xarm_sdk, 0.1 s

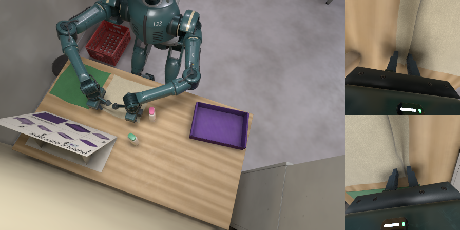R 555 -108 834, 0 0 -100, 100 2 0, 24. L 555 92 834, 1 -1 -100, -100 -3 -1, 24. Base. Camera 859 347 1883, -34 -6 -94, -32 94 5
right.set_servo_cartesian([554.6, -108.1, 833.6, -179.9, -0.2, 91.3])
right.set_gripper_position(183)
left.set_servo_cartesian([555.2, 92.3, 833.6, -179.6, -0.6, -88.3])
left.set_gripper_position(185)
base.move(0.0, 0.0, 0.0)

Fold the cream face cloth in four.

right.set_servo_cartesian([555.2, -108.5, 829.6, -179.5, -0.1, 91.4])
right.set_gripper_position(182)
left.set_servo_cartesian([556.2, 92.4, 829.6, -179.5, -0.6, -88.2])
left.set_gripper_position(184)
base.move(0.0, 0.1, 0.0)
